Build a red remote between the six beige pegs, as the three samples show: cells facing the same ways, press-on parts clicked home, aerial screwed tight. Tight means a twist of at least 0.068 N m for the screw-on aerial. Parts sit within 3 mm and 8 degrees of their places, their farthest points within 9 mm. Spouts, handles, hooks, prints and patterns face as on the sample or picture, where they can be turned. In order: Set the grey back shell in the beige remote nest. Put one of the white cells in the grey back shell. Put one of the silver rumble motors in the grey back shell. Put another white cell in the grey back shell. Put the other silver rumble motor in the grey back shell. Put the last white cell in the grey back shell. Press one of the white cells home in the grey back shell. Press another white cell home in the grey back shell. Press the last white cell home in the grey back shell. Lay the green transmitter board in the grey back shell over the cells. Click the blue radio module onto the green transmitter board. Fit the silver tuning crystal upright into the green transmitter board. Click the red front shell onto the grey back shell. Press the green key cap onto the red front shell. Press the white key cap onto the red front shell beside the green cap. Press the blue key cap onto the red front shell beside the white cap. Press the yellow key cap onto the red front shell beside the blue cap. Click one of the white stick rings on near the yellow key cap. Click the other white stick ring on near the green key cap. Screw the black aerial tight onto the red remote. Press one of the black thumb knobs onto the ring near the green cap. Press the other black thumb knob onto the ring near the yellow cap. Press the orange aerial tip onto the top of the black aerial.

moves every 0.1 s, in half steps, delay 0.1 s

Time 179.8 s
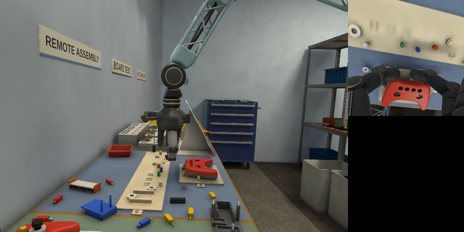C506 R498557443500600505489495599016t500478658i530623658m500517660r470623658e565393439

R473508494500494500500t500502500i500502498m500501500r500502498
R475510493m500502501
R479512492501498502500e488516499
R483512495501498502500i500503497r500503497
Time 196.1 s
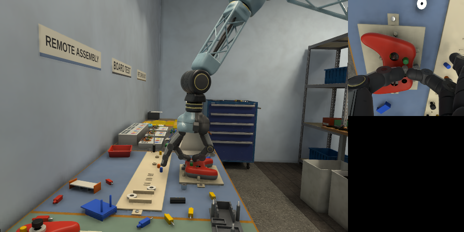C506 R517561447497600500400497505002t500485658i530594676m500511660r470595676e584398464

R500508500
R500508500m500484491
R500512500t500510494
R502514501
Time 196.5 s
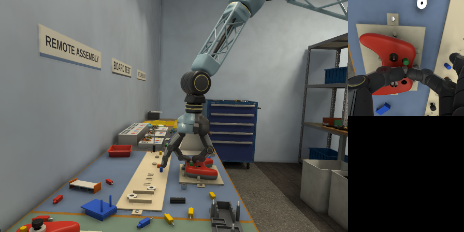C506 R517562447497600500400497505002t500485658i530594676m500511660r470594676e583398464

R502514501
hold
R502514501
hold
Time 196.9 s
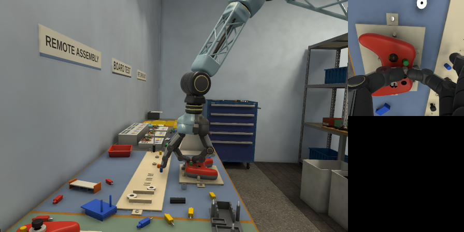C506 R517562447497600501400497505003t500485657i530594676m500512660r470594676e583398463

hold
R502508501t500505498m500491496
R502504501t500500501m500499500
R502502501t500499500m500501500
R502498501
R502490501t500498499m500502500
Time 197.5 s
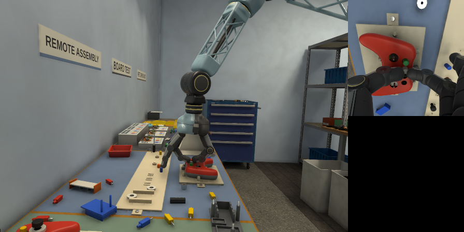C506 R517562447497600500400497505003t500485658i530594676m500512660r470594676e583398463

R498480499t500499500i500502499m500501500r500502499e512492503
R485476500t500496500i500514493m500504500r500515492
R468482503i500517491m500505500r500520489
R440494505i500520488r500517490
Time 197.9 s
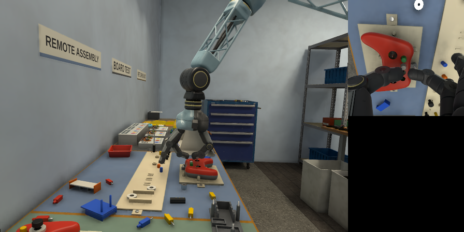C506 R515558448497600501400497505008t500482657i530602673m500514660r470601673e585397464

R419508507499500502500i500515490r500514490e467542505
R407516510i500512491r500512491e461554505
R409520511501500504500i500509493e460556503
R429524506r500506495
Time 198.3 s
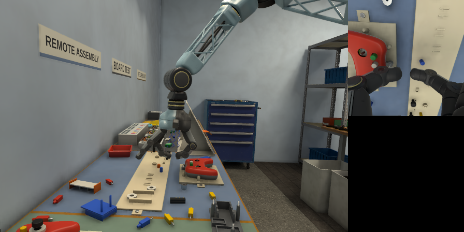C506 R499560449497600500400497506014t500480657i530620661m500518660r470620660e579404465

R453524505
R477516501
Rr500501499
hold
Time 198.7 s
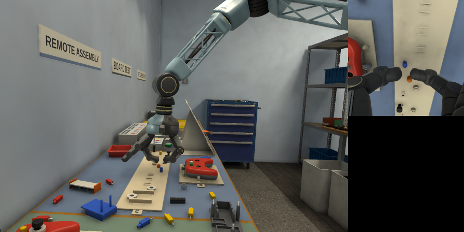C506 R490564450496600500400496506014t500480657i530625657m500518660r470624657e573413464

hold
R502510499
R504518499
R505522497
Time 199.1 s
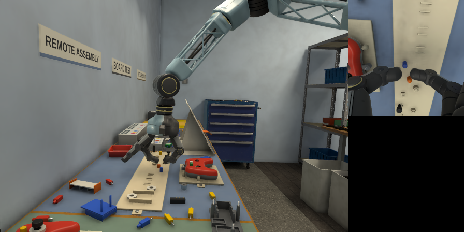C506 R490565450495600500400495505014t500480657i530625657m500518660r470624657e573412464

R501520498499500502500
R501516498
R500512500
R500506500
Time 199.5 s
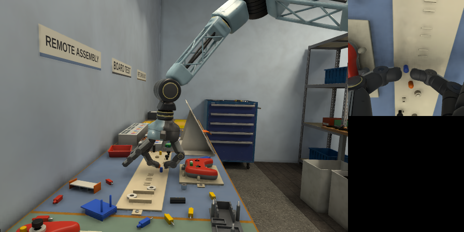C506 R491569450495600500400495506014t500480657i530625657m500518660r470624657e572415464

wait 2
Rt500501500m500498500
Rt500505500m500495500
hold
Rm500495500
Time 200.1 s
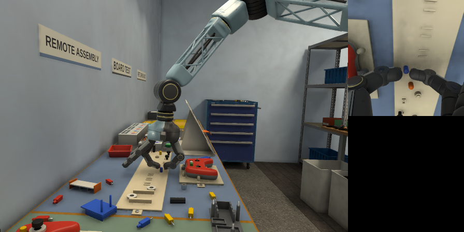C506 R490569450494600500400494505009t500482657i530625657m500515660r470624657e571415464

Rt500504500m500495500
Rm500495500
Rt500499500m500499500
Rt500501498i500498501m500496497r500498502
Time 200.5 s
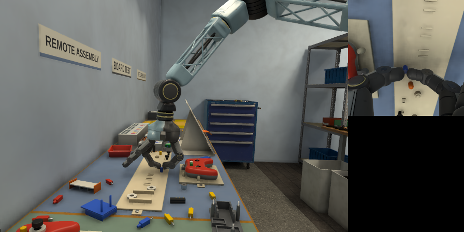C506 R490569450494600500400494505003t500485658i530625657m500511661r470624657e571415464

R500500500i500496503r500496504
R504488499t500504498i500495504m500495497r500495505
R513476500i500493505m500495498r500492506
R531466501t500505498i500493505m500494498e526466504
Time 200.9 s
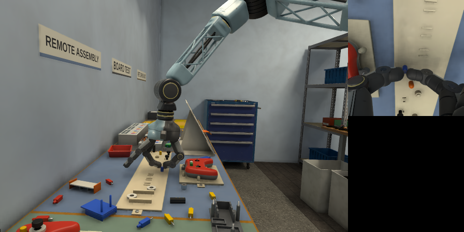C506 R491568450494600500400494505003t500484658i530620660m500511660r470621660e572414464

R551462503501500498500i500493505m500493497r500495504e538456507
R569458506t500505497i500494504m500492496r500492505e548446508
R580456505499500496500t500506497i500494504m500491495r500492505e553440505
R582460503i500494504m500490495r500493505e553444503
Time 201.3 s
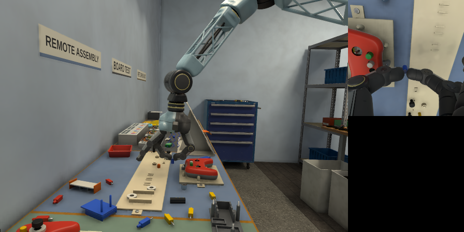C506 R502560451495600501400495505003t500485658i530612666m500511660r470612667e579405465

R574468503t500507496i500494504r500493504e548454502
R558484502t500508496i500494504m500489494r500492504e534470504
R539496501t500508495i500493504m500488493r500494503e520486504
R518502501t500509495i500492504m500487493r500494503e508498502
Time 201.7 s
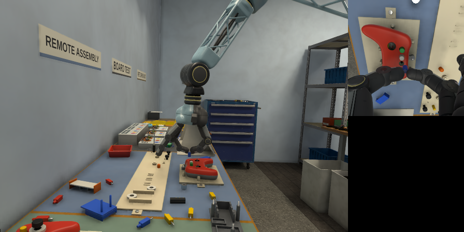C506 R516555451496600501400496505002t500485658i530605671m500511660r470602673e588395465

R506502500501500498500i500492504r500495503e501502502
Re498502501
R500500500i500496502r500496502
hold
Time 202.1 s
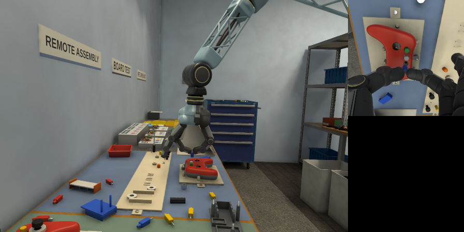C506 R518555451497600501400497505002t500485658i530597675m500511661r470597675e589394465

R498502501
R495504503499500498500
R497510503
R499514504
R499516502
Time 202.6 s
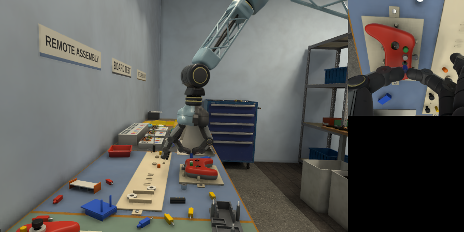C506 R517556452498600500400498505002t500485658i530596676m500511661r470595676e588397466

R498516499
R500514500
R500512500
R500508500
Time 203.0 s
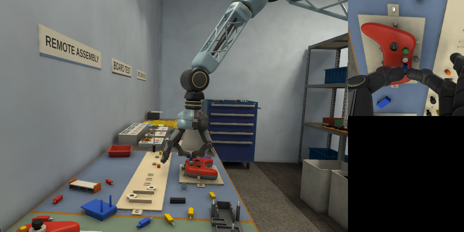C506 R517560452498600500400498505002t500485658i530596676m500511661r470595676e587398466

R500508500
hold
hold
hold
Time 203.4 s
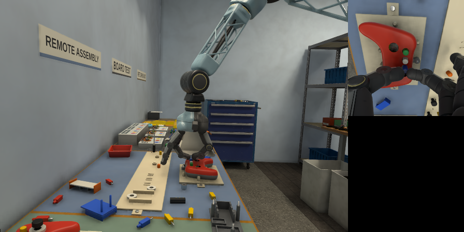C506 R517561452498600500400498505002t500485658i530596676m500511661r470595676e586399466

R500502500t500510493i500499501m500485491
R500506500
R501508498
R501508498
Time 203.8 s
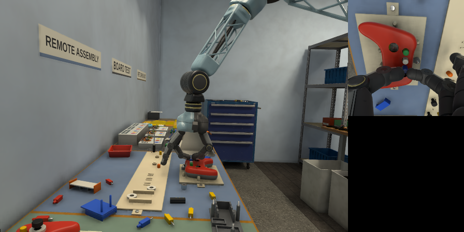C506 R517562452498600500400498505002t500485658i530595676m500511661r470595676e586400466

R502508501
R502512501
R502514501
R502514499500500500500
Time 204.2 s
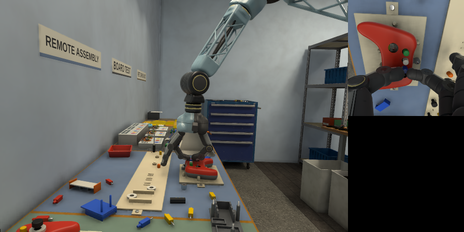C506 R517562452498600500400498505003t500485658i530595676m500511660r470595676e585400466

hold
R502514501
hold
hold
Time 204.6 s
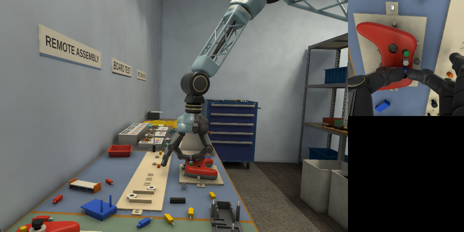C506 R517562452497600500400497505003t500485657i530595676m500511659r470595676e585400466

R502508501t500505498m500491496
R502504501t500500501m500499500
R502502501t500499500m500501500
R502498501
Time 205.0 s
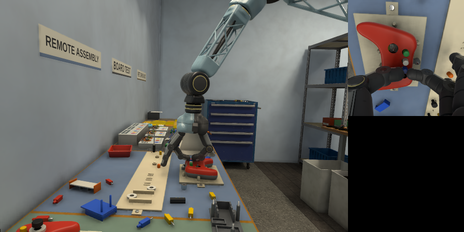C506 R517562452498600500400498505003t500484657i530595676m500511660r470595676e585400466

R500488500t500498500m500502500
R498478501t500499500i500502499m500501500r500502499e514490502
R493476510500498500500t500496500i500516492m500505500r500515492e518494510
R486478527500492500500t500497500i500520488r500517491e520504516
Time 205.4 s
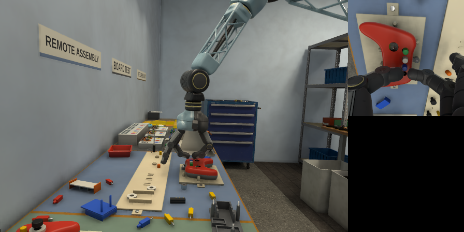C506 R517559452498600500400498505006t500483657i530596676m500513659r470596676e586398466

R473488550500482500500i500521486r500519488e520522531
R461498568499472502500i500515489m500502501r500515489e520544544
R452508586499458502500i500511491r500512490e520564552
R445510594499448502500r500508493e520576554
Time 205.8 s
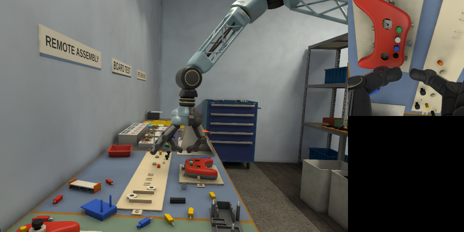C506 R510557464497600500401497490013t500481657i530620661m500517660r470618663e591403472

R443510596499442502500i500503497r500505496e516582551
R444508596499440502500i500502498e510582543
R446510597499440502500e504586537
R443510594499442502500e496582526
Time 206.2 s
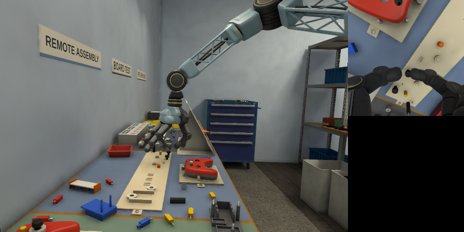C506 R499559483497600497413496451013t500480657i530624657m500517660r470625657e594419482

R449512589501452502500e487578517
R453512580501462502500
R465516561501474502500
R476518539501484502500
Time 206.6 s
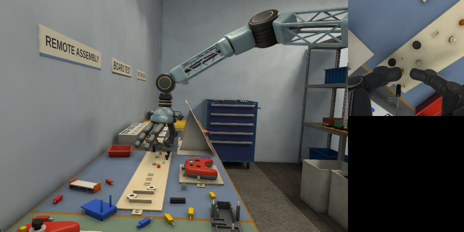C506 R488562502498600495434495425013t500480657i530624657m500517660r470625657e591439487

R487514517
hold
hold
R500500500
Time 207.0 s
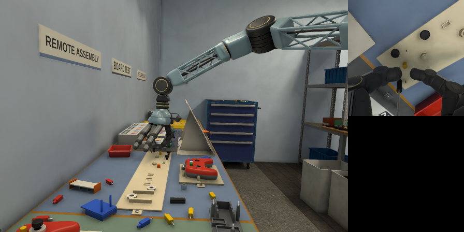C506 R487564505497600496437495423013t500480657i530624657m500517660r470625657e589442486

hold
R500508500
R500516500
R500522500
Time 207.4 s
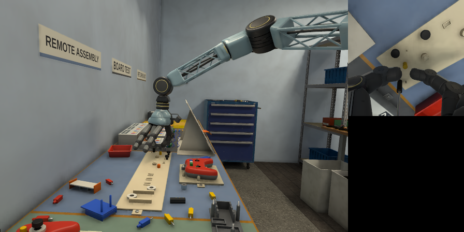C506 R487565505497600496437495423013t500480657i530624657m500517660r470625657e589442486

R500520500
R500516500
R500512500
hold
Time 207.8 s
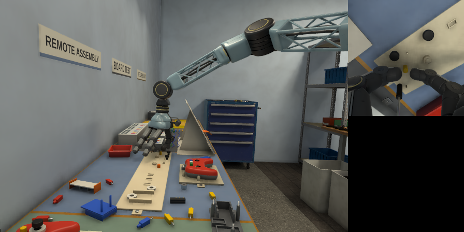C506 R487569505497600496437495423013t500480657i530624657m500517660r470625657e588444486

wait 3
Rt500501501m500498500
Rt500505501m500495500
Rm500495500
Rt500505500m500495500
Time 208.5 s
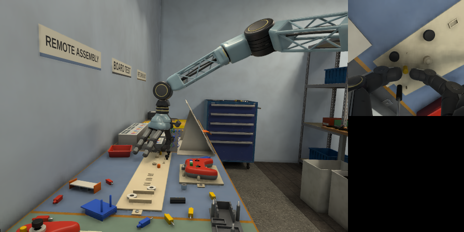C506 R487569505497600496437495423011t500481658i530624657m500516660r470625657e588445486

Rt500504500m500495500
Rt500501500m500499500
Rt500501498i500499501m500496497r500498501
Ri500496504m500495496r500495504
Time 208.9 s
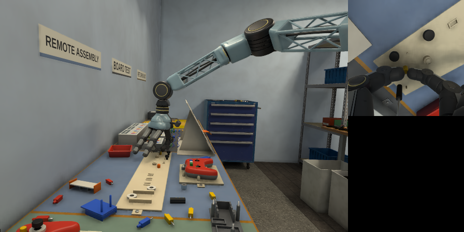C506 R487569505497600496437495423003t500485659i530624657m500512661r470625657e588445486

R501500498t500503498i500495505m500494497r500493506
R503486497t500504498i500493506r500494505
R505470491i500494505m500494497r500493506e512478503
R519460472502512501500t500505498m500493497r500493505e522454504
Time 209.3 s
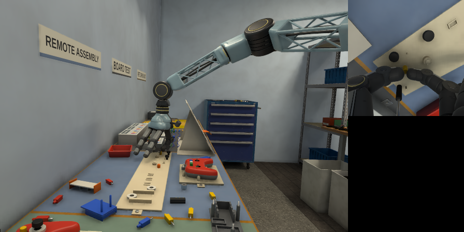C506 R487568504497600496437495423003t500485658i530619662m500511660r470618663e589442486

R534464449500528500500t500505497i500495504m500492496r500493505e527436502
R546470430500544500500e525418493
R551474419501556498500t500506497i500495503m500490495r500494504e519412485
R553480418501562498500t500507496i500497502r500494504
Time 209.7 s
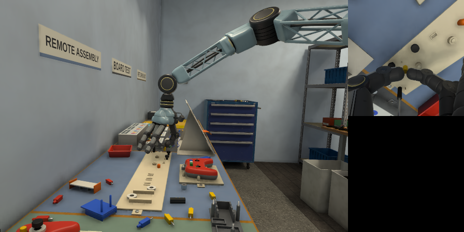C506 R494561494496600498421495439003t500485658i530613666m500511660r470610668e594427485

R550482421499564498500i500497502m500489494r500494503
R549484425498566499500t500508495i500494504m500488493r500495503
R548482422499566498500t500509495m500487493r500495503e494422458
R551480419499566498500i500495503r500494503e489424451
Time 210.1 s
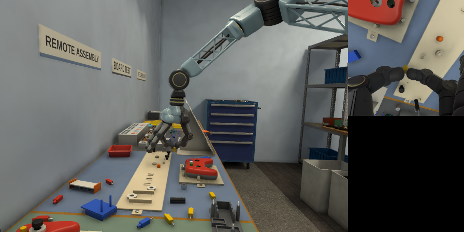C506 R503558479496600500403496475002t500485658i530610669m500511660r470604672e594413480

R551482419499562498500i500496502e486428448
R550484421501556498500e485432445
R542492435499542498500i500496502r500496501e486450456
R531504453499526498500i500496502r500497501e486474471
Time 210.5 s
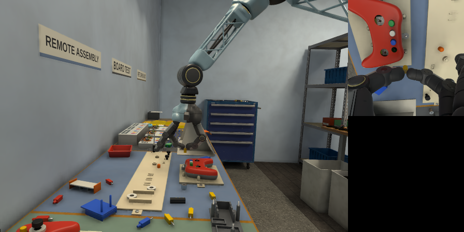C506 R513554463496600501402496519002t500485658i530603673m500511661r470598675e591397469

R516510473498512499500
R508506488i500496502
hold
hold
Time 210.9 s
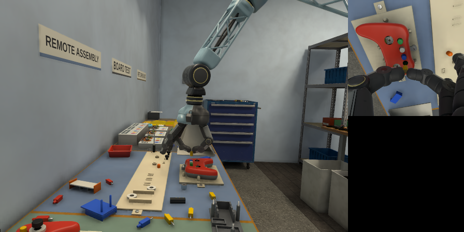C506 R518555456497600501405497531002t500485658i530599674m500511661r470595676e589394464

R498502499i500498501
R498508499
R498516501501500498500
R499520502
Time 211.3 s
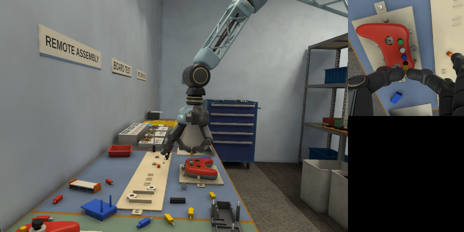C506 R518556456497600501405497531002t500485658i530597676m500511661r470595676e589394465

R499518502
R502514501
R500510500
R501510498
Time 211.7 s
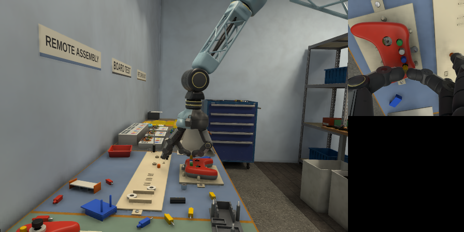C506 R518559457498600501405498531002t500485658i530597676m500511661r470595676e586397465

R501508498
hold
hold
hold
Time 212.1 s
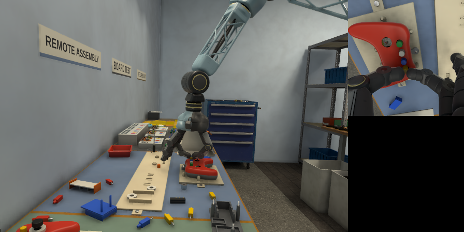C506 R518561456498600501405498531002t500485658i530597676m500511661r470595676e585398465

R500502500t500510494i500499500m500485491
R500506500
R500508500i500499500
R500508500i500499500
R500510500m500484491
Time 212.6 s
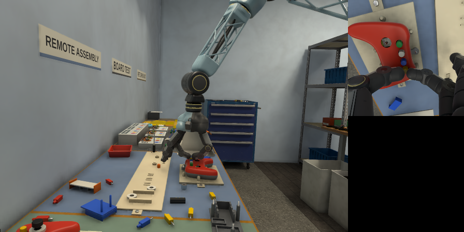C506 R518562456498600501405498531002t500485658i530595676m500511660r470595676e585398465

R500512500
R502514501
R502516501
hold
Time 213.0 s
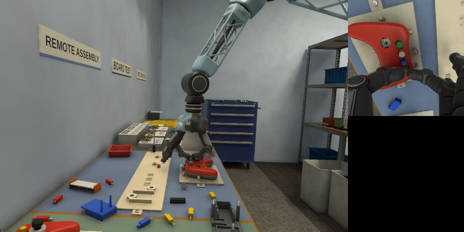C506 R517562456498600501405497531003t500485658i530595676m500512660r470595676e585398465

hold
R502510501t500507496m500487493
R502506501t500502499m500495498
R502502501t500499500m500499500
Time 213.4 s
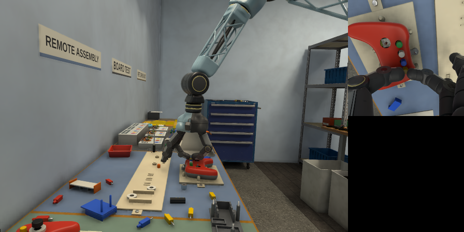C506 R517562456498600501405497531003t500485657i530595676m500512660r470595676e584398465

R502498501m500501500
R502490501t500499500
R501480498t500501500m500501500e513490504
R493476489t500497500i500512494m500504500r500512494
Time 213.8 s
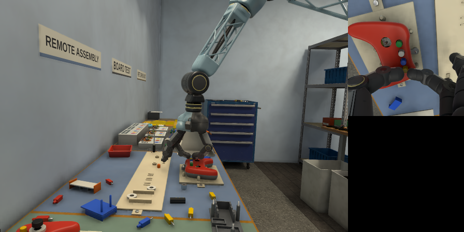C506 R518561457498600501405498531004t500484657i530595676m500512660r470595676e585398464

R484478477t500494500i500520489m500507500r500517491
R467488457500502500500t500490500i500520488m500510500r500517490
R455496439t500488500i500517488m500511500r500516489
R445504425499502502500t500492501i500512491r500514490
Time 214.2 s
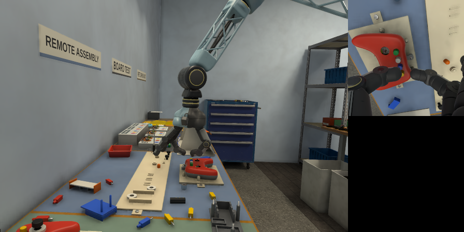C506 R512557448498600501405497532021t500476657i530615664m500521660r470613666e582396460

R439506417501502502500i500509493e442512456
R434508414501504502500t500498500r500506495
R434508412501504502500t500499500
R436508414499504502500i500501499
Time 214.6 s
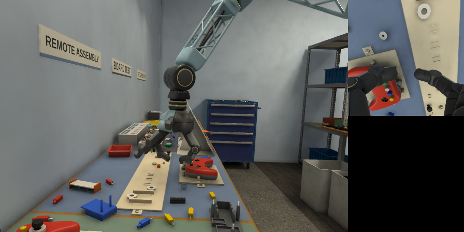C506 R499559431497600502406496534030t500472657i530624658m500526660r470624658e569399450

R436508414e446520449
R442514422501502502500e449524454
R453520434501502502500
R469526457
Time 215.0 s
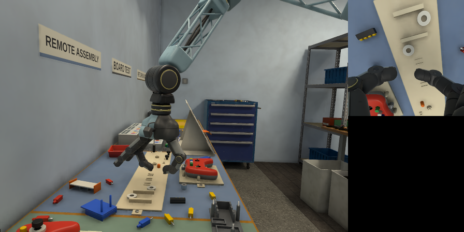C506 R488561417496600502407495535031t500471658i530624657m500526660r470624657e561402443

R485532479
R493524494
hold
hold
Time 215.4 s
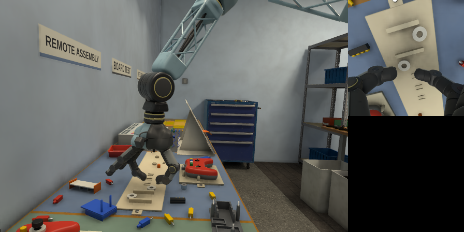C506 R484566412495600502407495536031t500471658i530624657m500526660r470624657e555407438

hold
R502508499
R504516495
R504522495
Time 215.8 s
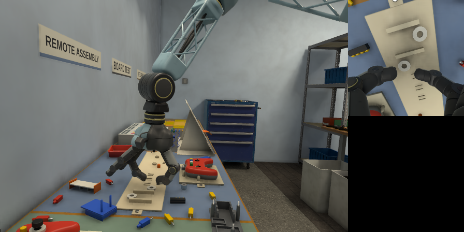C506 R485568412495600502407495536031t500471658i530624657m500526660r470624657e554408438

R501520496
R502516501
R502510501
hold
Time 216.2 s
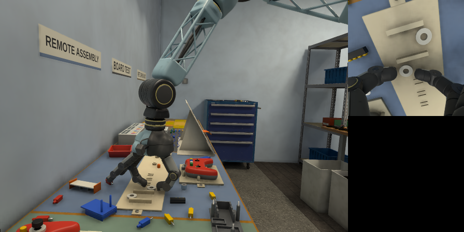C506 R485571412495600502407495536031t500471658i530624657m500526660r470624657e553410437

R500502500
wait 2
Rt500502500m500498500
Rt500505500m500495500
Rt500505500
Rt500504500m500495500
